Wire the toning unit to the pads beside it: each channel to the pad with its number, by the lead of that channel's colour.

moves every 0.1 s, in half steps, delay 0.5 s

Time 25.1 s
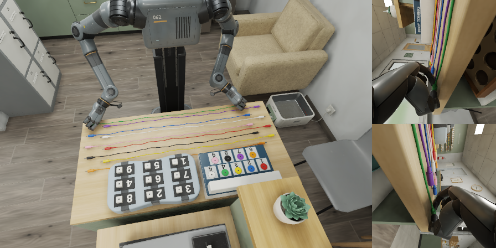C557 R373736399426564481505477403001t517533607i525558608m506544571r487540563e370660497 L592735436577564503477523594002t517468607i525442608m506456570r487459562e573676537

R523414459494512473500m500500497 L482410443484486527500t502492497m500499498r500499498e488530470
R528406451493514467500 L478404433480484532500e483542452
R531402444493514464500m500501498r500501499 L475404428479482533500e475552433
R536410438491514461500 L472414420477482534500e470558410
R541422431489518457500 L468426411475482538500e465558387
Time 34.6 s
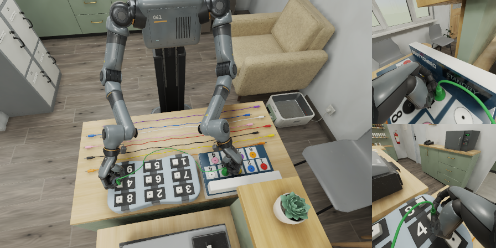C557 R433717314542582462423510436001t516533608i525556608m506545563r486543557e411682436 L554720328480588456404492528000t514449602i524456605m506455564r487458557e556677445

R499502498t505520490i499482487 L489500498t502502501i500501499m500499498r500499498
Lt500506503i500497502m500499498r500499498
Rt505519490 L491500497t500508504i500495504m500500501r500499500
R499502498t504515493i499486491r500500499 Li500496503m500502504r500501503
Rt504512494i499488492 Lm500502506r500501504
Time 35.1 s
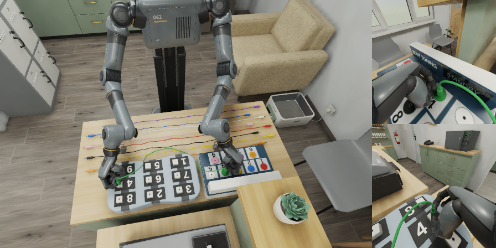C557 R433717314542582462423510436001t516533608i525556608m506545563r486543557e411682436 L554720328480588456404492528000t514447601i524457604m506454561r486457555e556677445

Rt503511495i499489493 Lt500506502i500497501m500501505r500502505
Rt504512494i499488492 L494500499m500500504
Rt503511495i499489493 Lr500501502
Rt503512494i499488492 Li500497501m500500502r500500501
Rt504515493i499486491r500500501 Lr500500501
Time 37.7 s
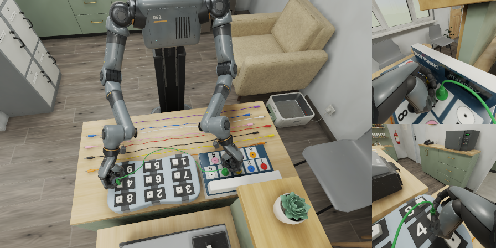C557 R433717314542582462423510437001t516533608i525556609m506545563r486543557e411682436 L554718330480587456404492529000t513460605i524447609m506456572r487460564e557678447

R488476510t501496499m500500506r500499505 L515478519t501500500i500501500
R478466517t500500499m500500506r500499505 L519464528
R471458521t500502500m500500506r500499505 L518446536t501499501i500501500
R469446525501498502500m500500505r500499505 L523434542502500499500
R466434529m500499504r500499504 L527426549502502496500t501499500e535504525
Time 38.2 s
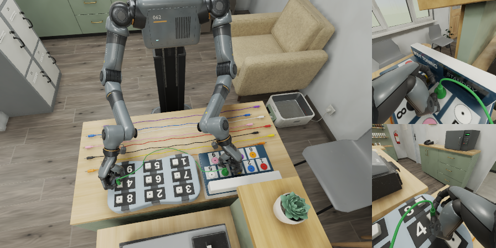C557 R432717314542582462423510437006t516530608i525559608m506545563r486543557e411682437 L553718329480588456404492529011t516473607i526434609m506456575r487460567e557678446

R462434541504496509500 L539436563508508487500
R461446561507490522500e448488529 L550458584516516477500
R466466577508484535500m500500501e441486541 L558482601523520469500
R470486586511480546500e442486547 L562498606525524462500
R471500588514478551500e445484550 L561506608528528458500
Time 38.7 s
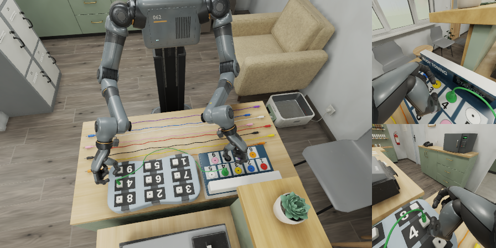C557 R426707319542583462424510436010t517528608i526565609m506544572r487541565e406682440 L558706338480588456404493529010t517472608i526435609m506456575r487460567e562681453

R473506587514478551500e447480551 L562508610528530455500
R475508586514478551500e450474552 L564510609528528455500
R475510586514478551500e450470552 L564510609529528457500
R475512586514478551500e453466552 L561512608528528458500
R474518588514478551500e454460554 L560514607526526459500
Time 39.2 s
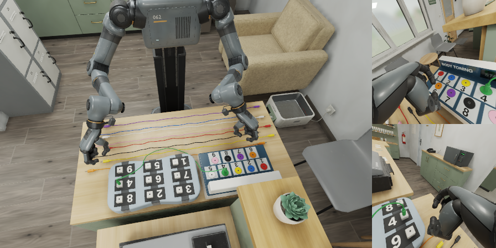C557 R416695336523593471430495428009t517528608i526565609m506544575r487540567e392680450 L572696362497596472410510543009t517471607i526435609m506456575r487460567e577682468

R474524588514480551500e456456553 L557522602525524462500
R475532586513480549500 L553530597525522465500
R475540583513480546500 L551536593523522466500
R479546578514480543500 L548540585521520467500e520420561
R479552574513482542500 L545546580520520468500
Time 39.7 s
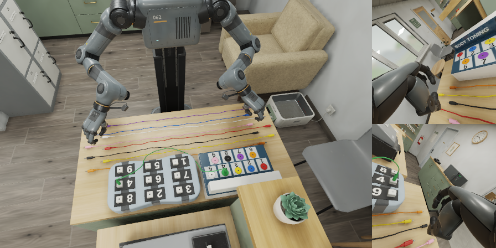C557 R407697361481597483454476414009t517528608i526565609m506544575r487540567e378672465 L590698392533594493434528570009t517471607i526435609m506456575r487460567e596672495

R480554565510484537500 L542550575518518472500
R485548550507488529500 L532544560515514479500
R490534535505492518500e496492505 L522530541509508485500
R493522519504496509500 L514518522506504491500
R495512508503498505500 L507510510504502495500
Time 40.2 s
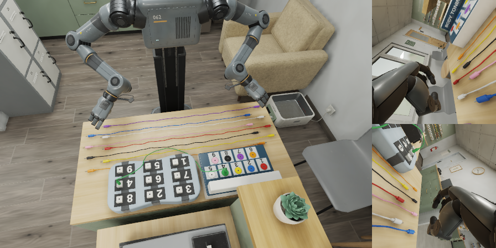C557 R399706384442580486485473405009t517528608i526565609m506544575r487540567e368660479 L605706419562578502462528588009t517471607i526435609m506456575r487460567e605651518

R498506504 L503506505
hold
hold
hold
hold
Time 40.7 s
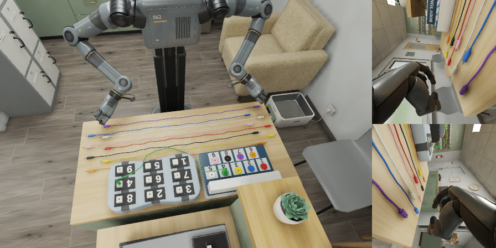C557 R395716397426566483501476403009t517528608i526565609m506544575r487540567e366657483 L613715433576565501478523595009t517471607i526435609m506456575r487460567e606642523

hold
R500504500 L500504500
R501520502499500503500 L502520499
R503538501 L502538499500498500500
R503548501500498500500 L503548498500496500500
R502550499 L503550498500494500500e487542492
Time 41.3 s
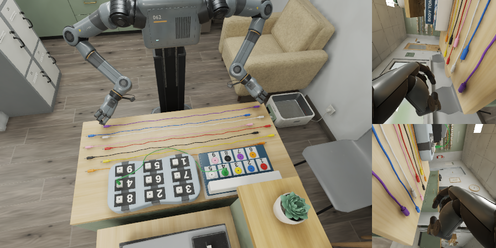C557 R394717397426565484501477403009t517528608i526565609m506544575r487540567e366657483 L614716434577564502479523595009t517471607i526435609m506456575r487460567e606642524

R500546500 L501546497
R500536500498500501500 L499538498
R501530502 L500530500
R501524502500498500500 L500522500
R500520500 L500520500
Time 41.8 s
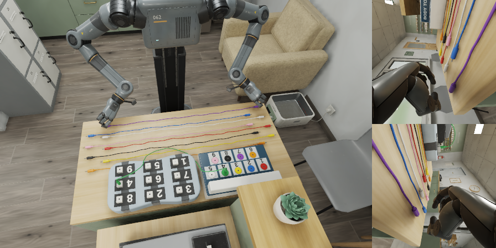C557 R395726397425564483502477403009t517528608i526565609m506544575r487540567e368661483 L615725434577564504476523594009t517471607i526435609m506456575r487460567e604649524

R500516500 L500518500
R500510500 L500512500
hold
Rt502499500 Lt501501501
hold
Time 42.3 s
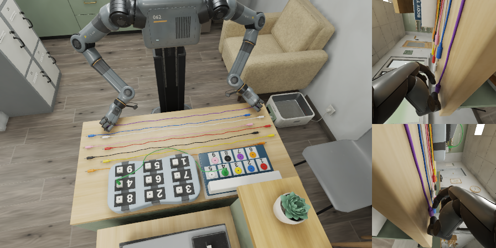C557 R395735397425563482503477403009t517528608i526565609m506544575r487540567e371666483 L615734433577564505475523594009t517471607i526435609m506456575r487460567e601656522

Rt502501500i500498500 Lt501499501i500503500
R497504499t502504501i500496501 Lt501496501i499505500
R497502499 L503502501
Ri499495500 Lt501497500i499505500
R496504501t501502500i500495500 Li500505500
Rt501502500i500495500 Lt500498500i499505500
Rt500502500i499495500 Lt500498500i499505500
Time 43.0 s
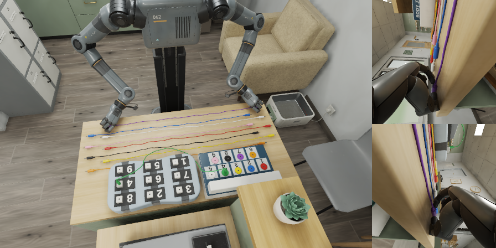C557 R395736397425564482503476403009t516529607i526564609m506544575r487540567e372666482 L615735433577564505475523594008t516471607i526436609m506456575r487460567e600658521

Rt500499499i500499499 Lt500501499i500501499
Rt501501498i500498498m500500498r500500499 Lt501499498i500503498m500500499r500500499
Rt501503498i500496498m500500497r500500497 Lt501496497i500504497m500500497r500500497
Rm500500497 Lt501496498
R499502503t501504499i500495499m500500497r500500497 Lt501495499i500505498m500500497r500500497
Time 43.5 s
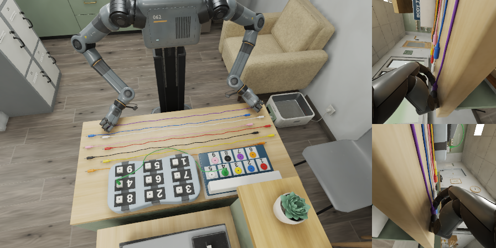C557 R395736397425564482503476403002t517533608i525559609m506544575r487540567e372666482 L615735433577564504475523594001t517467608i525441609m506456575r487460567e600657521

R499494503t501509496i499491495m500500497r500500497e496494493 L499494503t501491497i499509496m500500497r500500497
R501480502t502515493i499486492m500500497r500500497 L499484503t503485493i499515492m500500497r500500497
R507458493499502496500t502513494i499488493m500500497r500500497 L498468497499498503500t502487494i499513493m500500497r500500497
R516444487498506489500t502508497i499492496m500500497r500500497 L497456492497496507500t502491496i499509495m500500497r500500497
R534426475496510479500t502506497i499493496m500500497 L493438478492492513500t502493497i499507496m500500497e516468502
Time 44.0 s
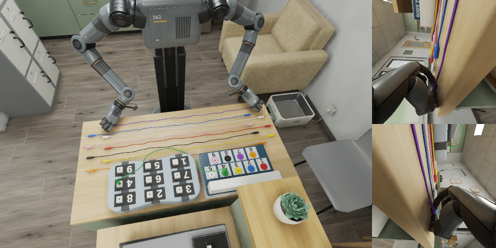C557 R394736397425564482503476403001t517534607i525558608m506544572r487540564e372666482 L615735433577564504475523594001t517466606i525442608m506456572r487460564e600657521

R549410461492512469500m500500497r500501498 L487422461485488521500m500500497r500499498e516470495
R559404452490514463500m500500497 L480414451482486531500m500500497r500499498e513474494
R564406449490516459500 L477412446480484535500m500499498e508484495
R571416444489518457500m500501499r500501499 L474418438476484537500m500499498r500499499e501506487
R579430439489518457500 L469428427476482540500e497532473
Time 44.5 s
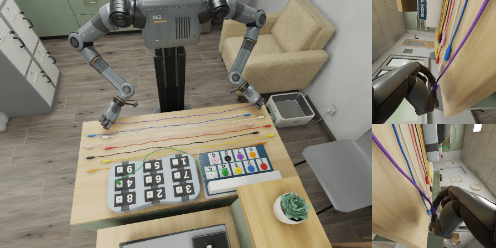C557 R397726395429568484499475403000t516534607i525557609m506544567r487540559e370663482 L614727432574567505472524593000t516466607i525443609m506456567r487460559e602654523

R588448431487518454500 L467444419474480541500e493550457
R595466426487518451500t502508497i499492495r500501499 L462460412473480544500t503493497i500508495e488558446
R597482425487520451500t503510496i499490494 L462476412472480545500t503491496i499510494r500499500e481562441
R597494425487520451500t503511495i499488493 L460488414472480545500t503489495i499511493e475564440
R600498426486518449500t503513494i499487491e585528444 L458494413472480545500t503487494i499513492e469562437
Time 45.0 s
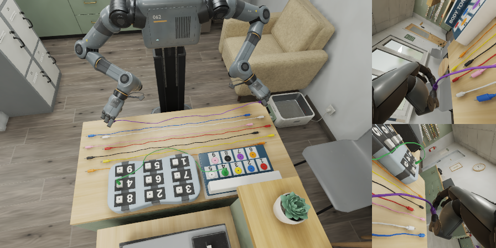C557 R416702381456589485474471408000t516534607i525557609m506544564r487542557e376671475 L607705417549587498451529582000t516466607i525443609m506455564r487458557e605649520

R600502426486518449500t504515493i499485490e582518454 L459498415472482542500t504485493i499514490
R598504424486520449500t504516492i499485489e584512460 L459502415472482542500t504484492i499516489
R598504424486520449500t504517492i498483489e581508464 L459504415473480544500
R595502426484518450500e576502467 L459502415473480544500t505482491i499518488
R590504429487518454500e570496471 L461502418474482541500
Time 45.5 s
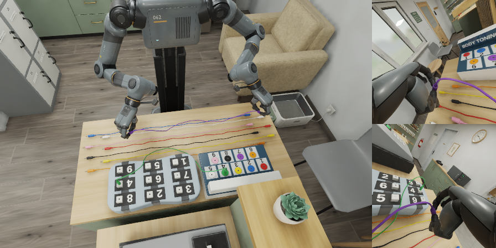C557 R444696361498598478446480418000t516534607i525557609m506545564r486543556e399686455 L595697392510597480425521563000t516466607i525443609m506455563r486457557e601665506

R576504441489514462500e544488469 L465500427477484534500
R555502457491510472500e519484471 L473500444481488526500
R533502474494506483500e506488480 L482500464488492518500
R517502486495504489500e498492487 L489498479492494510500t505483491i499517488
R507502493t505514493i499485489m500500499e496496493 L495500492496498505500t504487494i499513491r500500499
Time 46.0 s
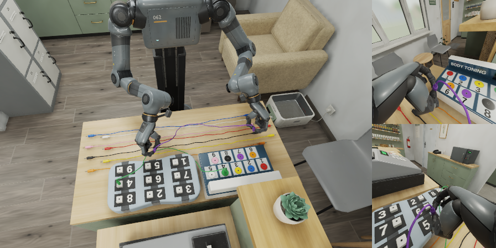C557 R473696339537586464428502431000t515535607i525557609m506545564r486543556e422689443 L583697368477587455411500545000t516466607i525443609m506455563r486457557e589679488

Rt505510496i499489493e498498497 Lt503492496i499509494
Rt504507497i499491494
R498500501
Lt503492497
hold
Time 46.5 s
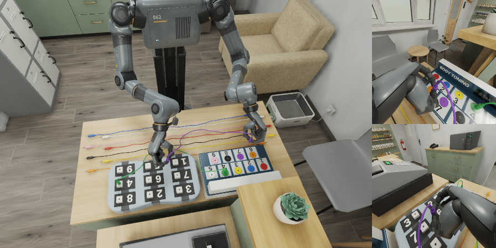C557 R486696330550575456424514436000t515535607i525557609m506545564r486543556e429685436 L577697355466575442408487538000t516466607i525443610m506455563r486457557e581683479

hold
R517502489 L490504485
R532508477e515482471 L480512473
R535520473e507478467 L478524469
R525530476t503509497i499490494e506484477 L481532472
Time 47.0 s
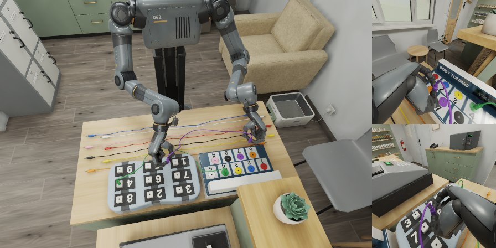C557 R486696330550575456424513436000t517534608i525557609m506545563r486543556e429685436 L577697355466574442408487538000t516466607i525443609m506455563r486457556e580684479

R514540489t502508497i499491494e508496495 L485538481
R506544498e503504505 L490540492
R502540503 L496534498
R499526503 L498526501
R498516501 L500516500
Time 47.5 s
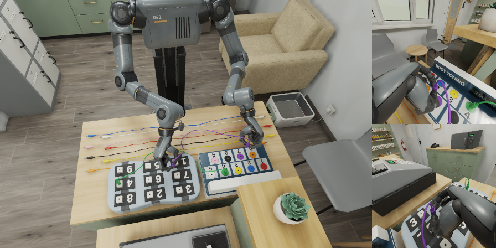C557 R492699325550575456424513436000t517534608i525557609m506545563r486543556e431682431 L573701350466574442408487538001t517466608i525443609m506455563r486457556e578684475

R500508500 L500508500
R500504500 L500502500
hold
hold
R507510500499502498500 L499506496
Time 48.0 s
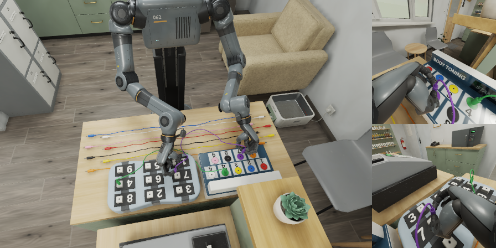C557 R493709325550575456424513436000t517534608i525557609m506545563r486543556e432682431 L572710348466574443408487538001t517466608i525443609m506455563r486457556e575685474

R515518497e503494493 L499512491499498503500
R514516496e496490486 L497512492
R504508495e492490488 L498508494
R502508499e495496496 L498506497
R500508500 L498506501
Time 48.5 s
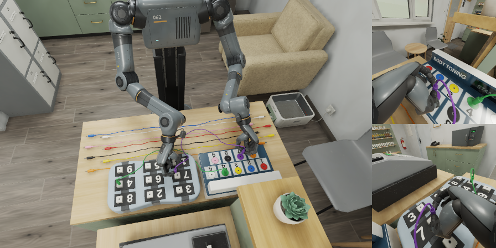C557 R493710324550575456424513436000t517534608i525557609m506545563r486543556e432682431 L572711348466574442408487538001t517466608i525443609m506455563r486457556e575686474

R498508501 L499508503
R500506500 L501508502
R501508502 L500508500
R501506502t503510496i499489493 L500506500
Rt503512495i499488492
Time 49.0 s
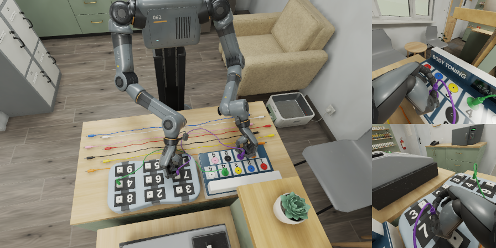C557 R496714324550574455424514437000t517534608i525557609m506545563r486543556e432681429 L571714346465574442408486537001t517466608i525443609m506455563r486457556e573686472

Rt504513494i499486491 Lt502489496i499510494
Rt504515493i499485490 Lt502487494i499512492
Rt504517491i499483488 Lt503486493i499514491
Rt504518491 Lt503484492i499515490
Ri499482487 L502504499502500499500t504481490i499517488
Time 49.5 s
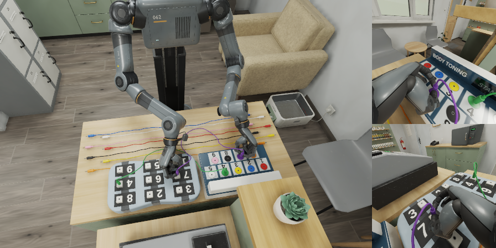C557 R495715324550574455424514437000t517534608i525557609m506545563r486543556e432681429 L571715346465574442408486537001t517466608i525443609m506455563r486457556e573686473

R503508501t505519490 L502506499505500497500t504480489i499518487
R500512500i499481486 L503510501508500495500
R500514500501500502500 L503514501512500492500
R501516502503500505500t504519490 L503516501515500490500
R503510501507500507500 L502514499515500490500
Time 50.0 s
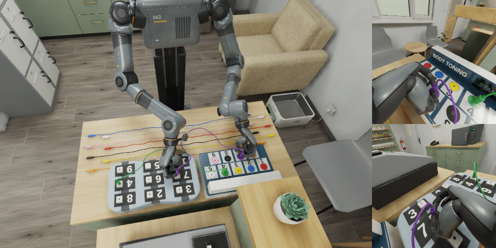C557 R495715324550574455424513437000t517534608i525557609m506545563r486543556e432681429 L571715346466574442408486537001t517466608i525443609m506455563r486457556e573686473

R504510499510500512500 L502510499512500492500
R504508499513500516500 L503508501515500490500
R502508499513500516500e510480479 L503508501522500486500
R502508499509500511500e504484483 L503508501518500488500
hold
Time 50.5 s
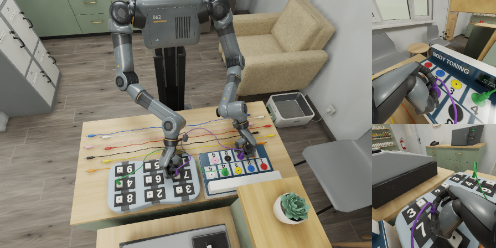C557 R495716324548576456423512437000t517534608i525557609m506545563r486543556e432681429 L571717346470581449407489536000t516466608i525444609m506455563r486457556e573685470

hold
R499514503499500498500 L504514502497500502500
R501518502498500497500t505522488i499479484 L504520502493500504500t505477487i498521485
R501522502t505523487i498478483 L504522502498498504500t505476486i498521484
R500526500 L504526499
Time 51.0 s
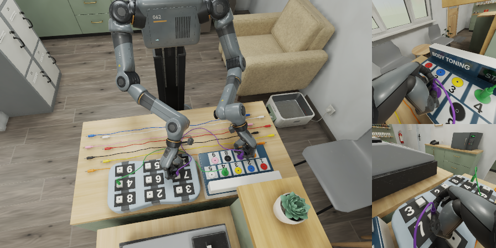C557 R495716324540584463422509438000t517534608i525557609m506545563r486543556e435677425 L571717346478589460407493535000t516466608i525444609m506455563r486457556e572683464

R500530500 L504530499503500501500
R500534500 L503532501t506476486
R503526501 L503524498
Rt504523486i498479485 Lt505485491i499518487
R501526502 L491512494i499518488
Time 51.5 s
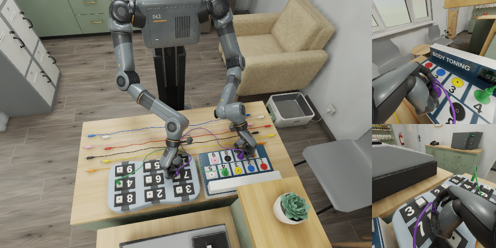C557 R495716324542582461423509437000t517534608i525557609m506545563r486543556e435677425 L571717347476587456407493535000t516466608i525444609m506455563r486457556e572683465

hold
R501524502 L492512495t505485491r500500501
R501518502 L496506498t503491495i499511492m500501503r500501503
R500510500 L498502501t501504501i500498499m500502507r500501505
L498500501t501514505i501488502m500500508r500502509
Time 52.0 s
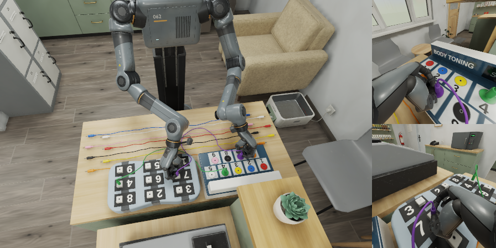C557 R495718324542582461423509437000t517534607i525557609m506545563r486543556e435678425 L573720347477587457407492535000t516457604i524448606m506455563r486457556e572684466

Lt501515503i501487502m500499507
R499510503 Lt501513503m500499506r500501506
R501510502 L501504497t500509501
L502502499t500506501
R501508502t504522487i498480486
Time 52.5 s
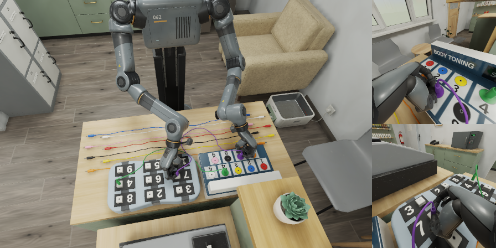C557 R495718324541583462423510438000t517534608i525557609m506545563r486543556e435678426 L573720347476587457407492535000t516458604i525447607m506457568r487458560e573684466

R501506502t504521487
R501500502t504520488i499481487
R501496502 Lt499500500
hold
R501496502
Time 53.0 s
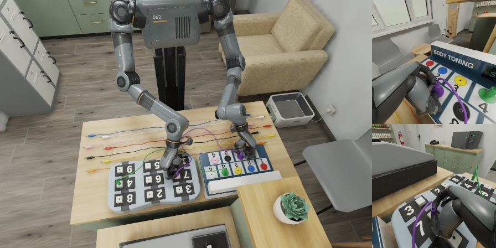C557 R495718324541583462422510438000t517534608i525557609m506545563r486543556e435678426 L573719348476587457407492535012t518474608i526435609m506456575r487460567e573684466

Lt500499500
Lt500498500
Rt503515492i499485491
R500502500t501505497i500495497 Lt500498500
R500508500t500499500i500501500 L500502500
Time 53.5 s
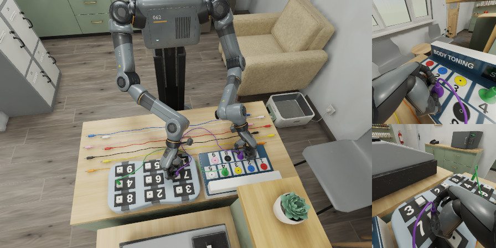C557 R495717324541583462422510438000t517534608i525557609m506545563r486543556e435678426 L573720347476587457407492535012t517475607i526435609m506456575r487460567e573684466

Rt500498500 Lt499498500
R498506501t500498500i500502500 Lt499498501
R500502500t500497500i500502500 Lr500500499e507496500
R498494501t500494500i500506500m500500502r500499502 L503500501
R490482507m500500506r500499505 L507492507
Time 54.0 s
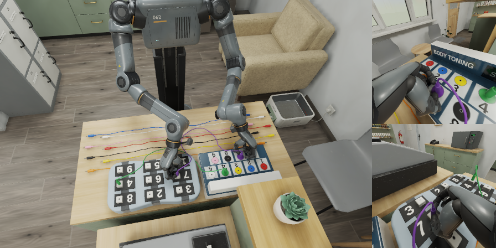C557 R495717324541583462422510438000t516534608i525557609m506545563r486543556e435678426 L573720348476587457407492535011t518473607i526435609m506456575r487460567e573684466

R481472515t501497500m500498507r500499505 L511484514
R472456523m500499508r500499505e462506508 L512474518
R464444526m500500506r500499505 L515468523t500501499
R458432530501498502500r500499505 L517456527
R448428534502498506500 L519446528
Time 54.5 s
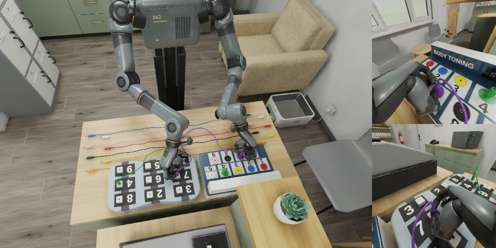C557 R495717324541583462422510438008t516529607i525562609m506545564r487542557e435678426 L573719348476587457407492535009t517471608i526435609m506456575r487460566e574683466

R428442540505492518500m500500501 L522440534502502496500
R409464547508486531500e424494516 L523442542506504491500
R397488550509482539500e414490522 L524456556514510481500e540482529
R389500553511480543500e411484529 L524472566519518471500e546476537
R387504554512480547500e410478534 L520490568522522464500e542476539
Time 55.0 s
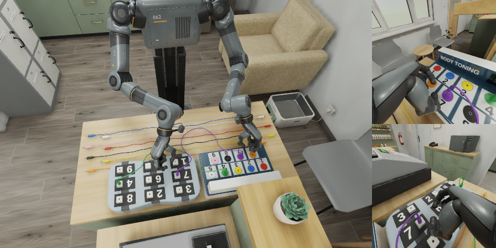C557 R485702331541583462423509437010t517528607i526565609m506544574r487540566e425680429 L577710354476587457407492535009t517472607i526435609m506456575r487460566e577683471

R387506554513478549500e410470537 L518498565523522461500
R387508554513478549500e411462543 L516504561524520463500
R386508553513478549500e412454548 L515506560524520463500
R391508552512478547500e416446550 L515508560524522463500
R391508552512480547500e419438555 L515510560524522463500
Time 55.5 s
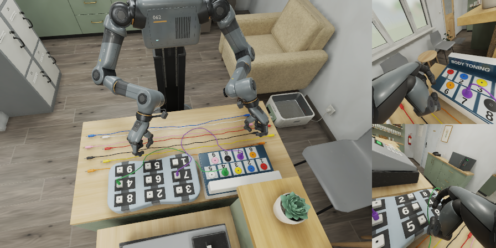C557 R458696345517595473433491426010t517528607i526565609m506544575r487540567e404678435 L584698369489594469411504544009t517472607i526435609m506456575r487460566e586679479

R395512552511480546500 L516512561524520463500
R398520549510480541500 L516516561524520463500
R404528546509482539500 L515522560524520463500
R407534544509484539500 L513526561523522461500
R413540542510484537500e470434534 L514534562523522461500
